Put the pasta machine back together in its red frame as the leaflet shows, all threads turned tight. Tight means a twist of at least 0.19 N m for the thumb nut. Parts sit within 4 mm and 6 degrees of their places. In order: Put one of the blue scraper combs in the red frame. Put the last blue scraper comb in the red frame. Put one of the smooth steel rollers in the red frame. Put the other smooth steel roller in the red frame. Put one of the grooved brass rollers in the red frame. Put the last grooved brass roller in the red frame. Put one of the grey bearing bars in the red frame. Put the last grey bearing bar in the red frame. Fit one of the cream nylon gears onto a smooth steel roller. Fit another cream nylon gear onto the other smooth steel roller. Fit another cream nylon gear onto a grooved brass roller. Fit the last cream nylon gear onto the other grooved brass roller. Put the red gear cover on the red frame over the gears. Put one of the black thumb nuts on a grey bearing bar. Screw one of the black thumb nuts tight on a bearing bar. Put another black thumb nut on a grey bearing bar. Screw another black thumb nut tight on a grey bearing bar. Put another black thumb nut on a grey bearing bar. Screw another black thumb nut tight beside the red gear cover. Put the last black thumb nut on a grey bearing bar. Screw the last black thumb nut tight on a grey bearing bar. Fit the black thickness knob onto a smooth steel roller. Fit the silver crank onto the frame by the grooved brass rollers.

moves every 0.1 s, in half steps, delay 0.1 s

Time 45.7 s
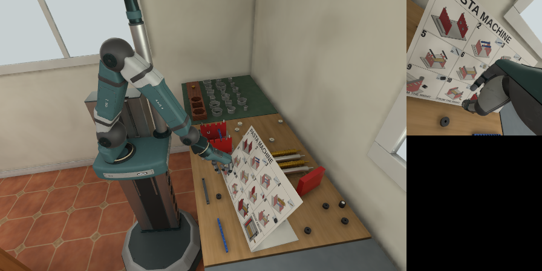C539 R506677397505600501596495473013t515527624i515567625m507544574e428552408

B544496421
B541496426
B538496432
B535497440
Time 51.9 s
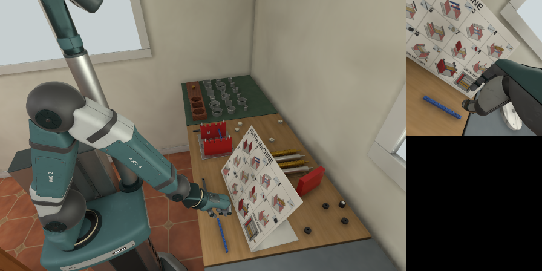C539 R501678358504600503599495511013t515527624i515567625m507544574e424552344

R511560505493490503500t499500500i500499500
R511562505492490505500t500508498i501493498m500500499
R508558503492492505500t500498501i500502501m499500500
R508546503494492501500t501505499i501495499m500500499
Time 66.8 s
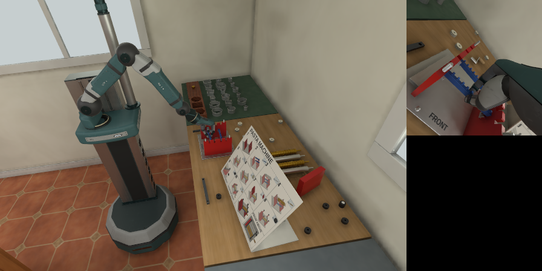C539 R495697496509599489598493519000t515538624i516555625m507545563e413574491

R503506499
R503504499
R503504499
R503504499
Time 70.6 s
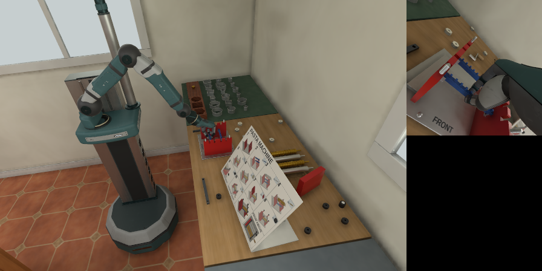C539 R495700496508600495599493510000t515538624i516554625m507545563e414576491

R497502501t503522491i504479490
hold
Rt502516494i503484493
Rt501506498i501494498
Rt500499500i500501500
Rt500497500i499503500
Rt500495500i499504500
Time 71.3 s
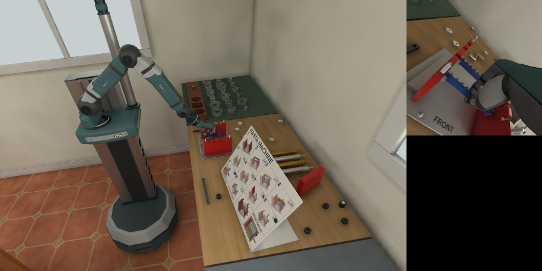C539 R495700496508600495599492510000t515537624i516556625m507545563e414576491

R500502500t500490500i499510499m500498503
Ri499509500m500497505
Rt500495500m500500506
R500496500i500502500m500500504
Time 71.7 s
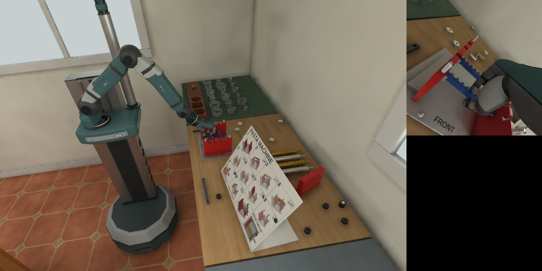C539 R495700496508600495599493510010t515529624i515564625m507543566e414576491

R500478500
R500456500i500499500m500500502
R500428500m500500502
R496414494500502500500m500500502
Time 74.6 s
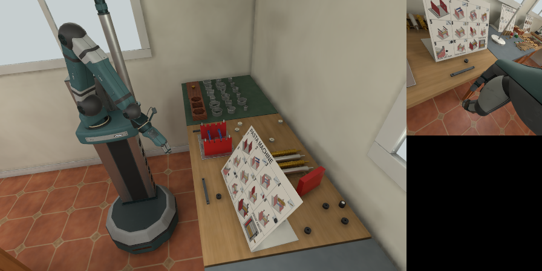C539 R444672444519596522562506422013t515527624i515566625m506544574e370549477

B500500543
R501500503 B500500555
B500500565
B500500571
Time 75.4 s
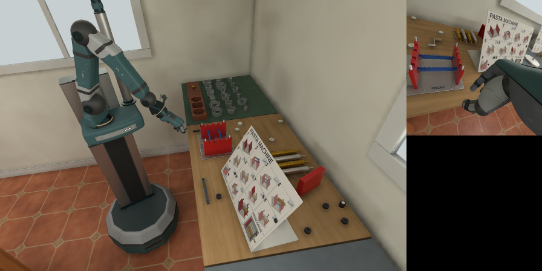C539 R458672482510596527585506448013t515527624i515566625m506544574e377549486

B500500558
B500500547
B500500532
B500500517
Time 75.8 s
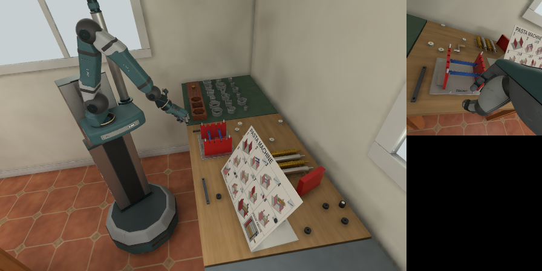C539 R460672500506596529592506462013t515527624i515566625m506544574e380549492

B502500507
R500500497 B507500507
B515500514
B524500522
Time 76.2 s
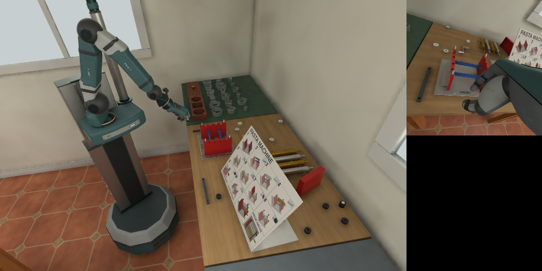C539 R461672502505596529594506465013t515527624i515566625m506544574e381549492

R502500499 B532501530
B539501538
R501500502 B546502544
B552502550
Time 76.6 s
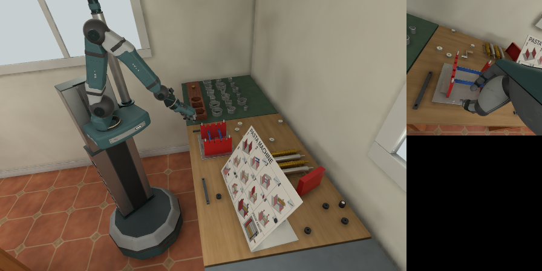C539 R472672502502596529597506476013t515527624i515566625m506544574e394549483

B558503556
B563504560
B567504563
B570504565
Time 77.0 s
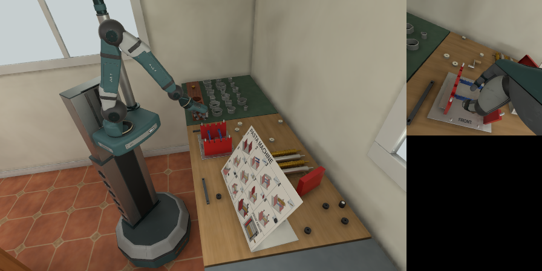C539 R487672505497596529599506491013t515527624i515566625m506544574e409549476

B572505568
B573505569
R499500502 B573505568
B573505568
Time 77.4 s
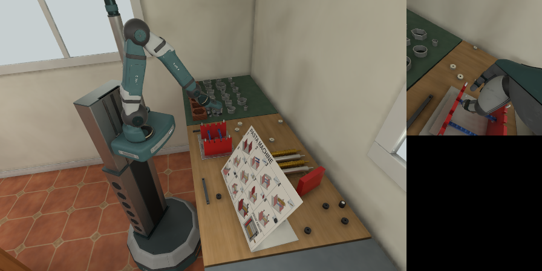C539 R506672512491596528599506511013t515527624i515566625m506544574e435549468

B571505567
B569504564
B565504560
B560504557
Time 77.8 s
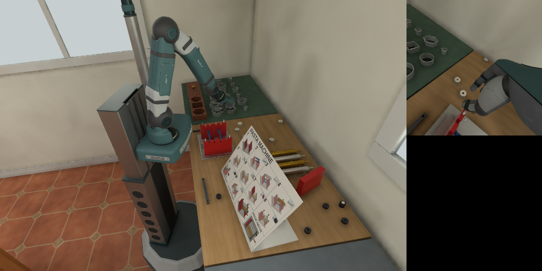C539 R522672523486596526595506530013t515527624i515566625m506544574e462549465

B555503552
B549503545
R500500500 B543502540
B536502533
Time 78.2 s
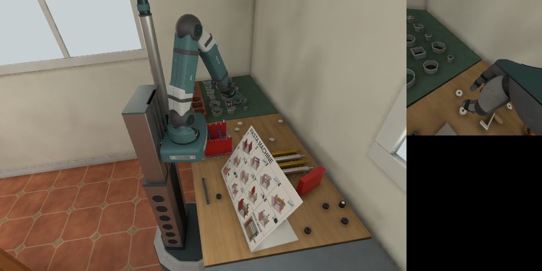C539 R533672533482596523589506545013t515527624i515566625m506544574e483549467

B529501525
B521501518
R500498498 B512501511
hold
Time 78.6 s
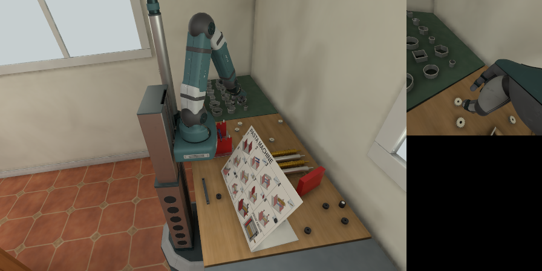C539 R538672538480596522586506550013t515527624i515566625m506544574e495549469

hold
R498500499
hold
hold
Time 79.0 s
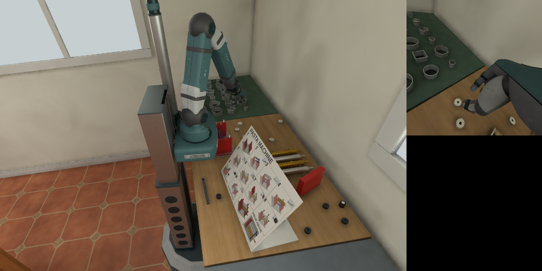C539 R538672538481596522586506551013t515527624i515566625m506544574e495549469

hold
hold
hold
B500500500
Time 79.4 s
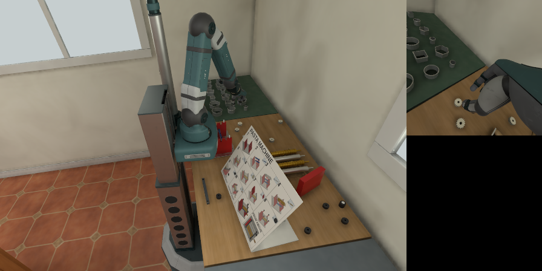C539 R538672538481596522586506551013t515527624i515566625m506544574e495549470

E493500
E477500
E453500
E426500
E400500
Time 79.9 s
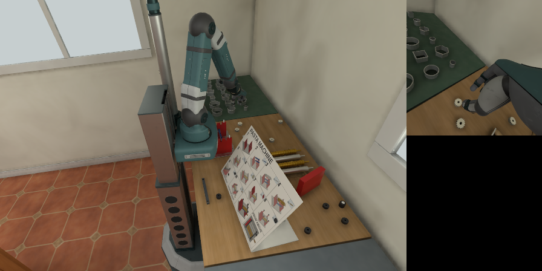C539 R538672538481596522586506551013t515527624i515566625m506544574e495549470

E376500
E356500
E340500
E328500
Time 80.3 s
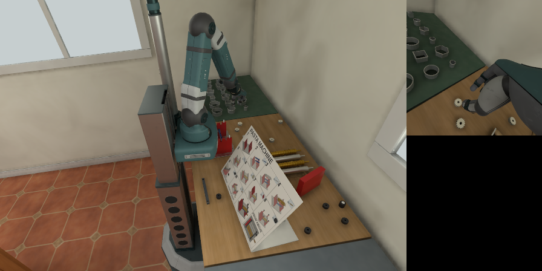C539 R538672538481596522586506551013t515527624i515566625m506544574e495549470

E321500
E320500
E324500
E334500
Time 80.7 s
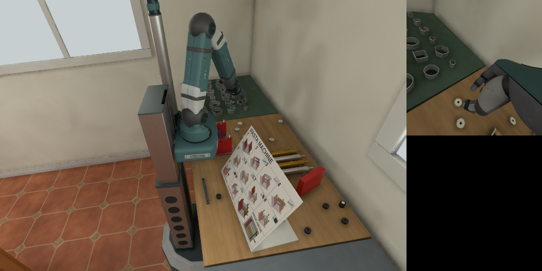C539 R538672538481596522586506551013t515527624i515566625m506544574e495549470

E348500
E367500
E389500
E415500
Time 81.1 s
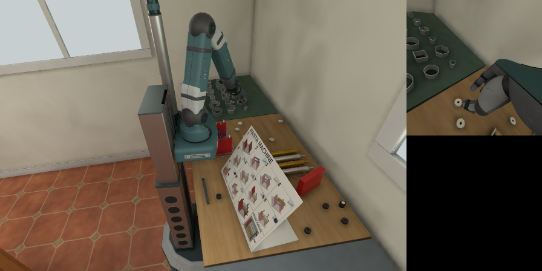C539 R538672538481596522586506551013t515527624i515566625m506544574e495549470

E443500
hold
hold
hold
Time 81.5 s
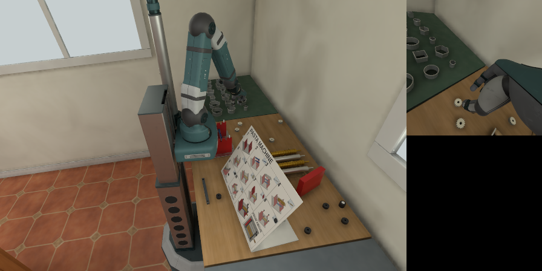C539 R538672538481596522586506551013t515527624i515566625m506544574e495549470

hold
hold
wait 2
R520506486501510502500t500496500i500504500
R542512472502520504500
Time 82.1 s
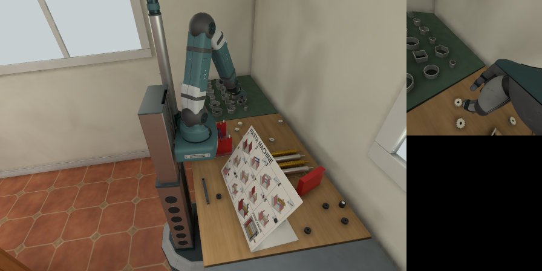C539 R539672538481596522586506550013t515527624i515566625m506544574e496549470

R563516460503528505500i500503500
R574518452503532505500
R579520443504536504500
R581522438505538506500
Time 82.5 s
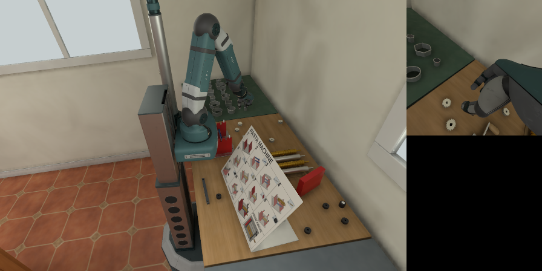C539 R550675532481594527594509534018t515524624i515570625m506544575e501550470

R577524430505538506500
R575522427504536504500
R574522421504536504500
R571522418504538504500
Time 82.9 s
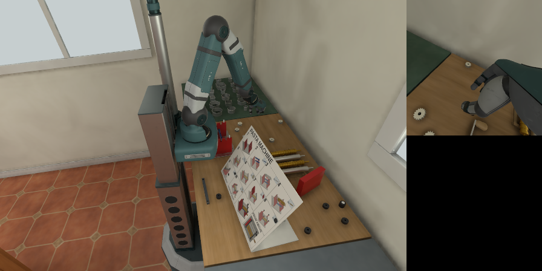C539 R567680518486592536599513506018t515524624i515570625m506544575e511553469

R566522413504538504500
R563522411506538504500
R558522406506538504500
R555522404506538504500
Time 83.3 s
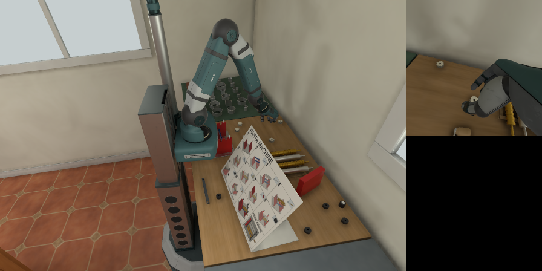C539 R579684503492590542597516483018t515524624i515570625m506544575e518555467

R551522401506538504500
R546522399505536502500
R540522395505536502500
R535524391506538504500
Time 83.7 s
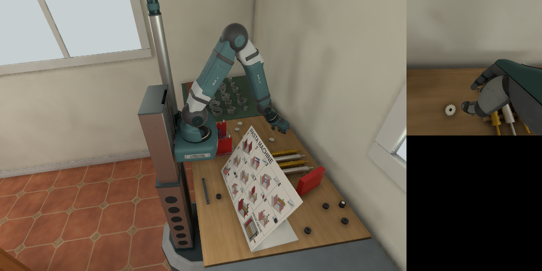C539 R590689485502588548589521458018t515524624i515570625m506544575e525558461

R532522390506538504500
R527522388507538501500
R520522387507538501500
R513522386507538501500
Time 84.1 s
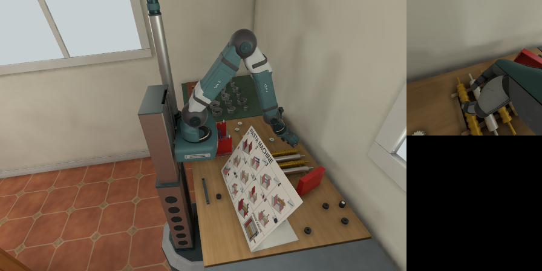C539 R597693464513586550574525437018t515524624i515570625m506544575e532562452

R509522388507536501500
R506522394504534500500
R504518409504528500500
R502512428504522500500
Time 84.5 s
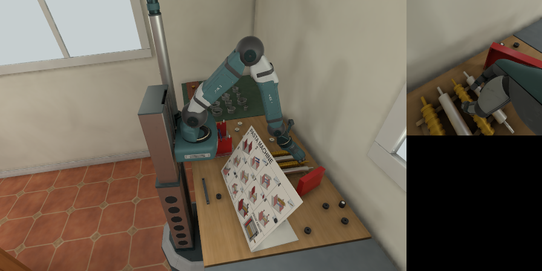C539 R600698443526583549555530422018t515524624i515570625m506544575e536566442

R499508458502512499500
R500502482
hold
hold
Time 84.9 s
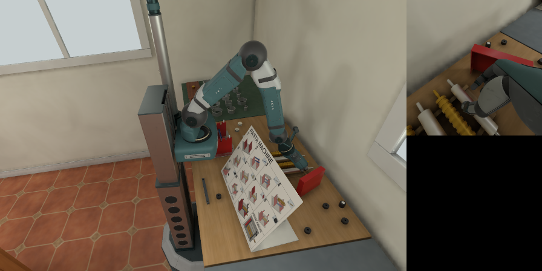C539 R601700433531582548547531417018t515524624i515570625m506544575e537567438

hold
R499500498
hold
R499500498
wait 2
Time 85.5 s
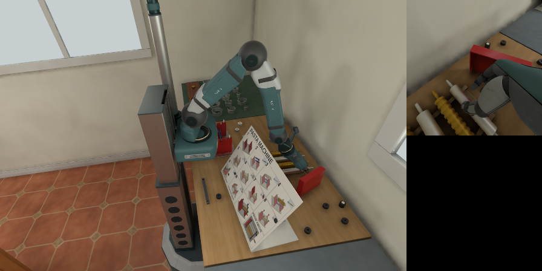C539 R601700433531582548547530417018t515524624i515570625m506544575e537567438

hold
R500472500
R500442500
R498416501500500500500
R498404501
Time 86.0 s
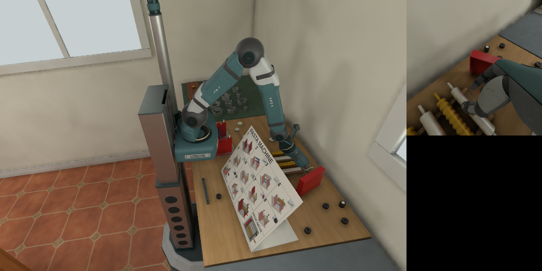C539 R601694433531582548547530417018t515524624i515570625m506544575e532563439

R500396500
R502396499
R501406502
R501422502
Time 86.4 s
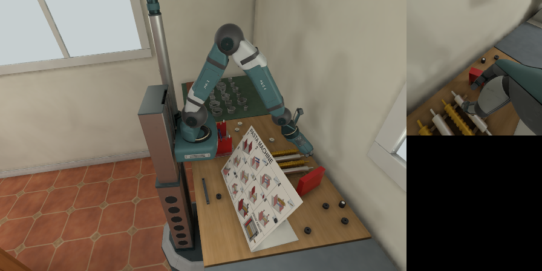C539 R600673432531582548547530417018t515523624i515570625m506544575e515553442

R501454502
hold
hold
hold
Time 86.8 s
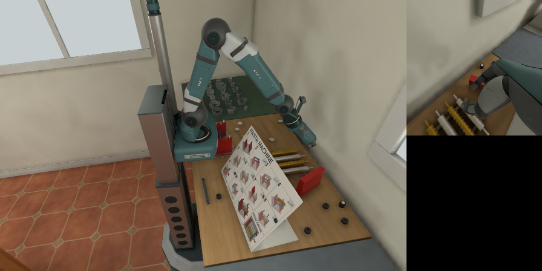C539 R600662433531582548547530417018t515523624i515570625m506544575e507549444

hold
hold
R501500502
hold
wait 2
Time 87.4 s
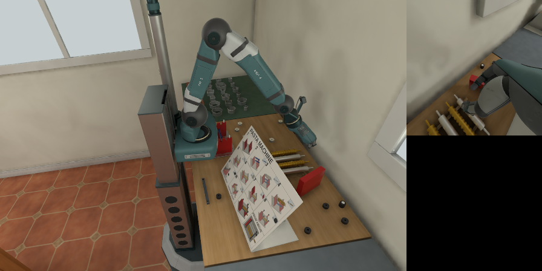C539 R600662433531582548547531417018t515523624i515570625m506544575e507549444

B498500503
B490500513
B479499529
R496496502 B469499545
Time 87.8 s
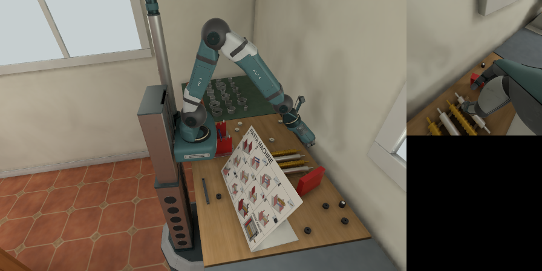C539 R598663438529582549550531419018t515524624i515570625m506544575e503549446

B461498556
R498500501 B453497565
R498500501 B448496573
R496498501500500500500 B446496574
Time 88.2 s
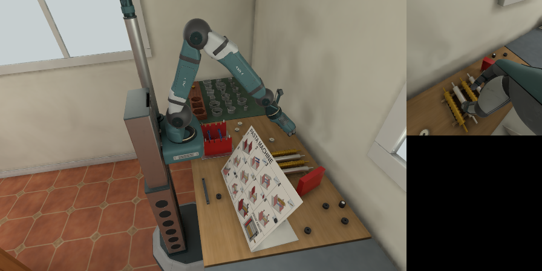C539 R582663457521582553562531428018t515524624i515570625m506544575e490549450

B446496574
B448497570
B453497564
B460498555
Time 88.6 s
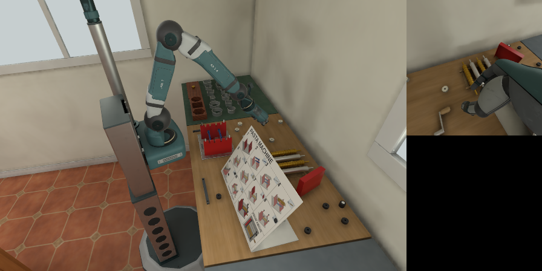C539 R555662479509582556576531442018t515523624i515570625m506544575e468549452

R502500500 B469498543
B479499528
R504502500 B490499513
R504502498 B504499498
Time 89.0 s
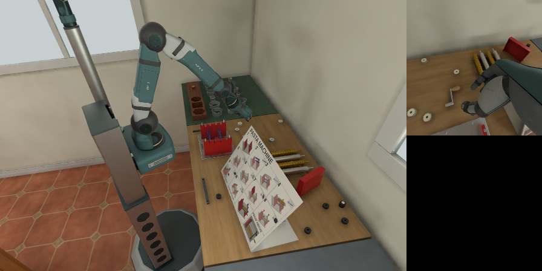C539 R539662487503582557582531452018t515523624i515570625m506544575e454549451

B519499486
B534499477
R504502502 B547498469
B556498463
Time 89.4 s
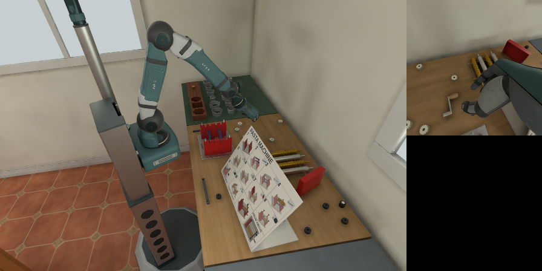C539 R550662485506582557579531447018t515523624i515570625m506544575e460549453

B559498460
B558498460
B553498462
B544498470
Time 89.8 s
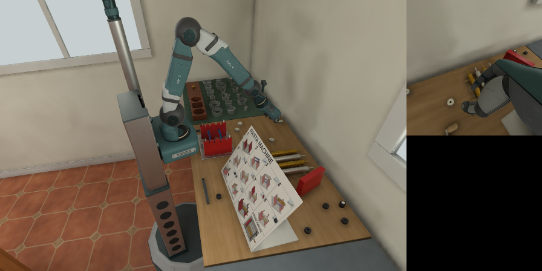C539 R577662480512582555572531438018t515523624i515570625m506544575e483549458

B531499480
B515500491
hold
hold
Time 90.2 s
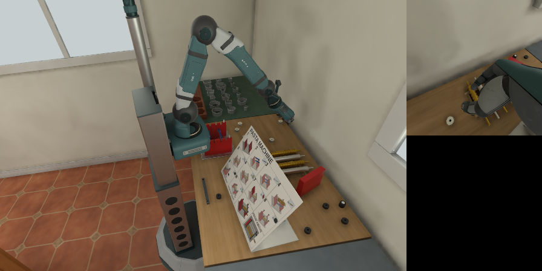C539 R589663478515582555569531435018t515523624i515570625m506544575e496549461

hold
hold
hold
hold
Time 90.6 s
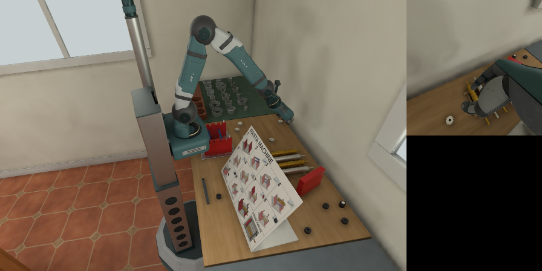C539 R589662477515582555569531435018t515523624i515570625m506544575e496549461

hold
hold
hold
hold
R507518479500504500500
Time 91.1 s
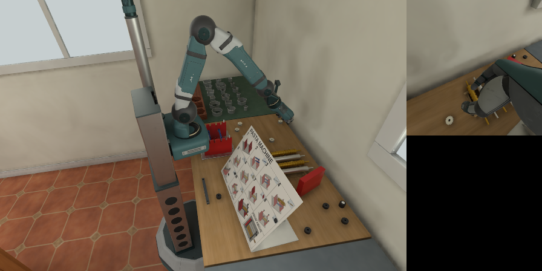C539 R589662477515582555569531434018t515523624i515570625m506544575e496549461

R515538457500510500500
R522556438498512502500
R525564427498514502500
R525568417498516502500
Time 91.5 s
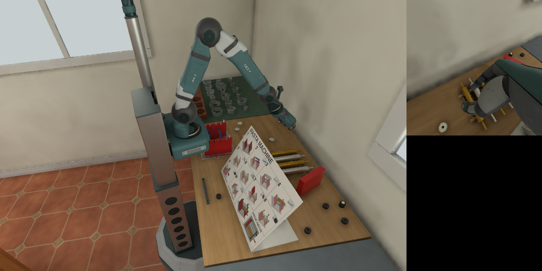C539 R592671468518583553564531430018t515523624i515570625m506544575e506554458

R522570413498518500500
R520570410498518500500
R515570408498516500500
R512568411498516502500
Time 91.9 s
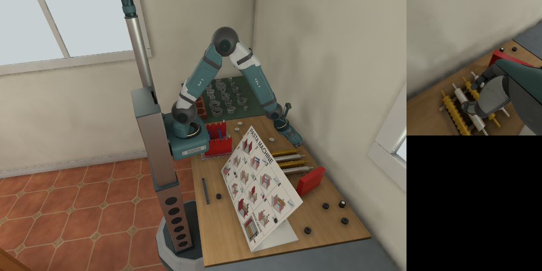C539 R597684453523583550556531423018t515523624i515570625m506544575e517560453

R510564415498516502500
R506552428498512500500
R505540442498510500500
R500522465
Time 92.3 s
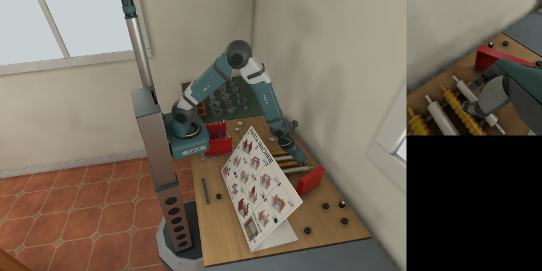C539 R600697437527584547547531418018t515523624i515570625m506544575e527569445

hold
hold
hold
hold
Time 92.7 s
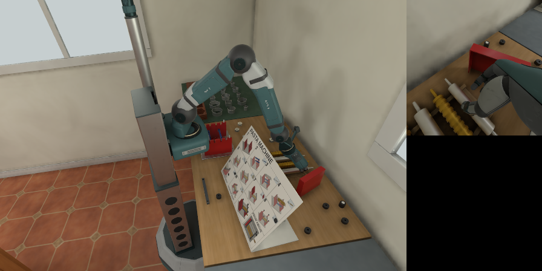C539 R600700433527584546545531416018t515523624i515570625m506544575e528571443

hold
R492524503500500498500
R487546506
R487550508502502498500
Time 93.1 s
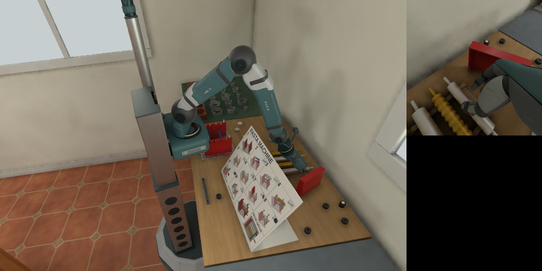C539 R599703433528584546546531416018t515523624i515570625m506544575e529572442

R491538508
R493528507
R495522507
R499512504
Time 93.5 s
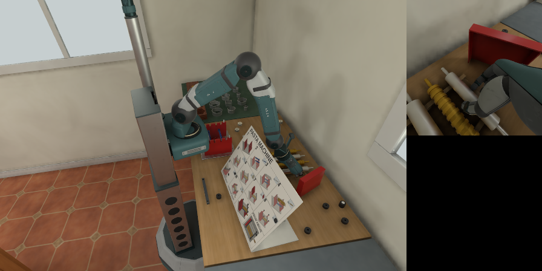C539 R597711435529584547545531416018t515523624i515570625m506544575e534577442

hold
R498504502500500500500
hold
hold
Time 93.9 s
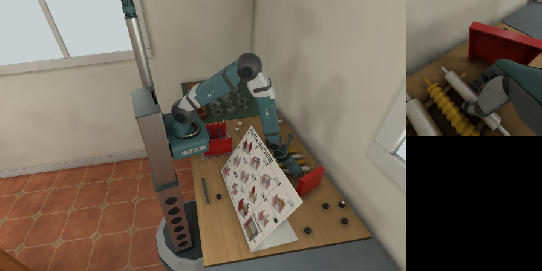C539 R597711435530583546546530416018t515523624i516569625m506544575e534578441

Rt500504500i499497500
hold
Ri499497500
Rt500498500i500496500
Rt500498500i500496500
Ri500498500
Rt501508499i501494498m500500499
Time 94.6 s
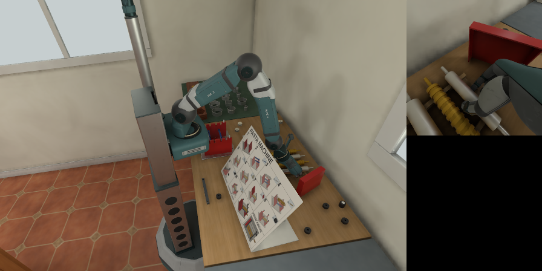C539 R597711435530583546546530416017t515523624i515566625m506544574e535578441

Rt501517497i502487496m500500497
Rt502522494i503481493
Rt501514497i502487497m500500497
R500500500t500515496i502485496m500500497
